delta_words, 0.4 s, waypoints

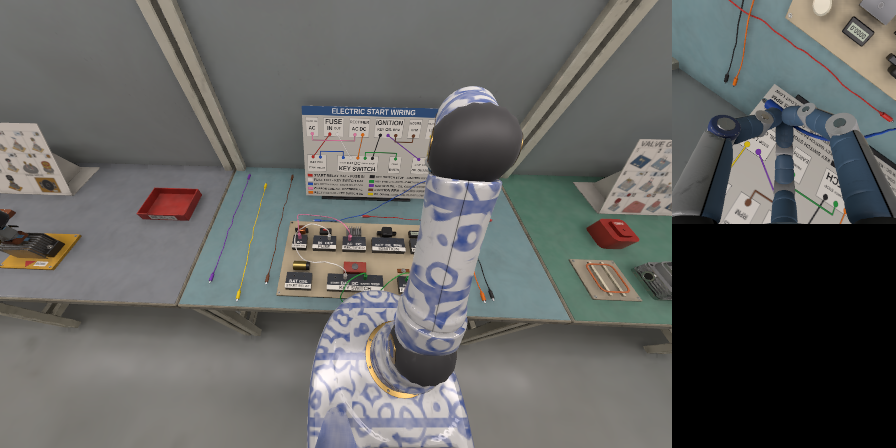R 340 531 559, 27 94 21, -96 26 6, 1, tips 0 -10 146, 9 1 143, -5 4 142. Base. Head 0 55. Camera 771, 0 82 57, 100 0 0

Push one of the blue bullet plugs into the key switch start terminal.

R left 3 up 111 away 4 tipaway 14 ccw 12 tipleft 12 close 1t500504498i488495492m509498495 B500500500
